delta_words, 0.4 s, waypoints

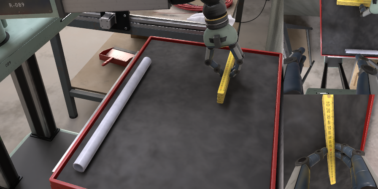R 221 536 772, 26 96 -10, 90 -27 -34, 13, tips 0 -15 145, 12 15 146, -12 15 146. L 87 369 969, 0 100 0, -35 0 -94, 126, tips 0 75 145, 12 -74 147, -12 -74 147. Camera 578, -3 62 78, 100 5 0

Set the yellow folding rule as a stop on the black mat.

R left 61 up 12 near 71 tipaway 1 tipleft 2 close 13t500510496i500493497m500493498 L right 0
